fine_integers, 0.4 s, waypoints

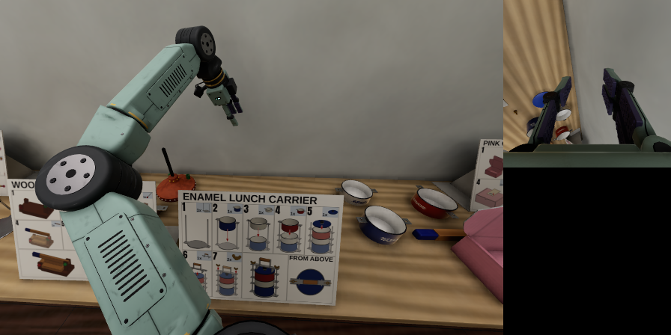R 853 61 364, 46 -29 -84, 86 -6 50, 48. Base. Camera 244 1 564, 81 0 -58, 0 -100 0
85286,6134,36387,19454,16922,2217,4755,0,0,0

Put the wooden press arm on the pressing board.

85224,6095,36431,19416,16878,2186,4755,-820,-6779,-1396
